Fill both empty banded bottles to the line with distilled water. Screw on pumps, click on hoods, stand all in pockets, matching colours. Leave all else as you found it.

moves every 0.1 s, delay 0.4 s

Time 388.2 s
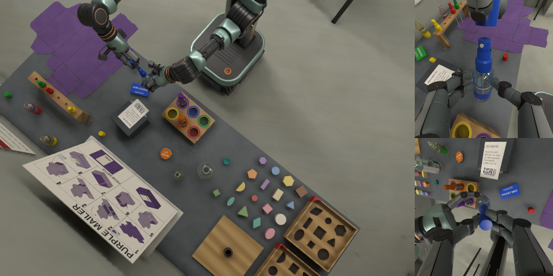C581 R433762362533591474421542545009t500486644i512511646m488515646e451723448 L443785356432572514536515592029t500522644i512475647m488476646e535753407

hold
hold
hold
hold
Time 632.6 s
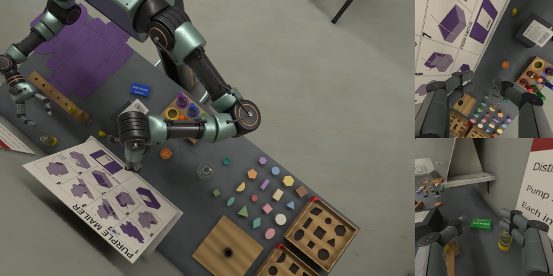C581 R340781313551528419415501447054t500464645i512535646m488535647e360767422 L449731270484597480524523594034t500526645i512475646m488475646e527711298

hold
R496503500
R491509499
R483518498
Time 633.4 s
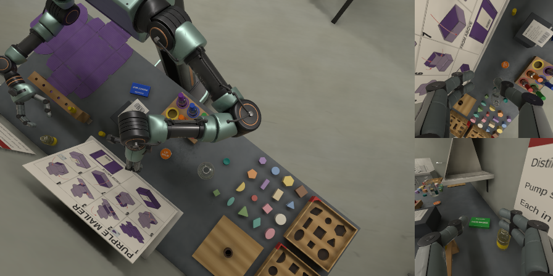C581 R336785312551528419415500447054t500464645i512535646m488535647e358766420 L450731270484597480524523594034t500526645i512475646m488475646e527710298

R489516498
R496507500
hold
hold
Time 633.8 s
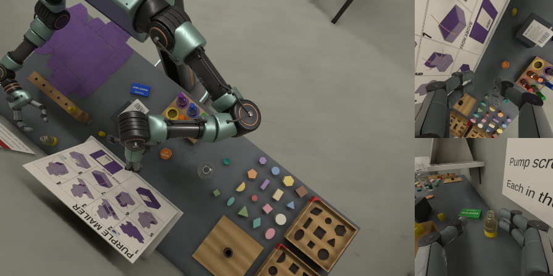C581 R326797309551527419415501447054t500464645i512535646m488535647e350761412 L449731270484597480524523594034t500526645i512475646m488475646e527710298

hold
hold
hold
hold
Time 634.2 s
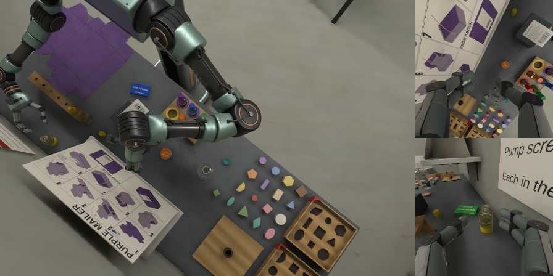C581 R325799309551528419415500447054t500464645i512535646m488535647e349760411 L450731270484597480524523594034t500526645i512475646m488475646e528710298

hold
hold
hold
hold
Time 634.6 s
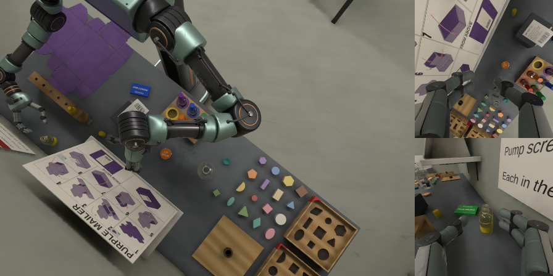C581 R325799309551528419415500447054t500464645i512535646m488535647e349760411 L449731270484597480524523594034t500526645i512475646m488475646e527710298

hold
hold
hold
hold
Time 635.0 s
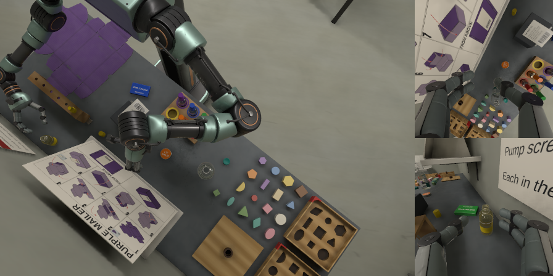C581 R325799309551528419415500447054t500464645i512535646m488535647e349760411 L449731270484597480524523594034t500526645i512475646m488475646e527710298

hold
R502503497
R504508493
R507515486
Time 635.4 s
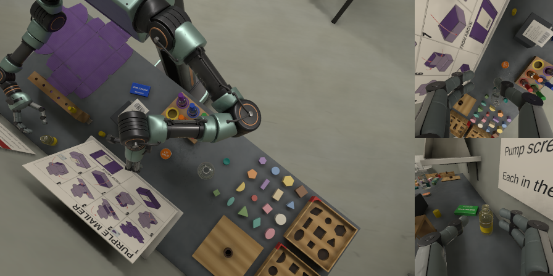C581 R325799309551528419415500447054t500464645i512535646m488535647e349760411 L449731270484597480524523594034t500526645i512475646m488475646e527710298

R509520481t500504500i500496500m500496500
R510520480t500508499i500494499m500494499
R510518483t500503500i500497500m500497500
R508513489t500505500i500496500m500495500
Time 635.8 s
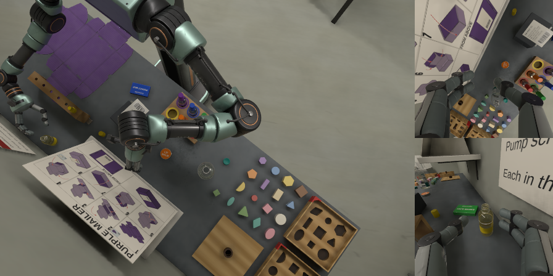C581 R326803306551527419415500447054t500464645i512535646m488535647e349759407 L449731270484597480524523594034t500526645i512475646m488475646e527710298

R505509494t500504500i500496500m500495500
R503503498t500504500i500496500m500495500
Rt500504500i500496500m500495500
R500499502500500501500t500504500i500496500m500495500
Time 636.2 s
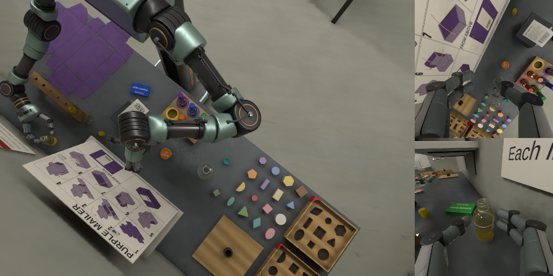C581 R330811298551527419415501447044t500469645i512530646m488530647e347753396 L449731270484597480524523594034t500526645i512475646m488475646e527710298

Rt500499500i500496500m500500499
Rt500501500i500500501m500499500
Rt500513496i500492498m500490497
Rt500526490i500483494m500480494
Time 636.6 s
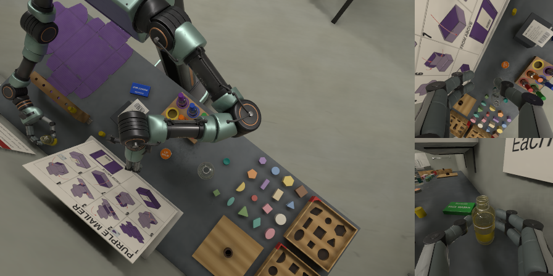C581 R331812297551528419415500447035t500473645i512526646m488525647e347752394 L449731270484597480524523594034t500526645i512475646m488475646e528710298

Rt500531486i500476491m500475491
hold
Rm500475491
Rt500529487
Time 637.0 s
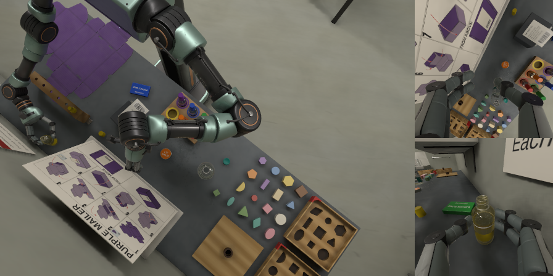C581 R331812297551528419415500447032t500475645i512525646m488524646e347752394 L449731270484597480524523594034t500526645i512475646m488475646e528710298

hold
hold
hold
hold
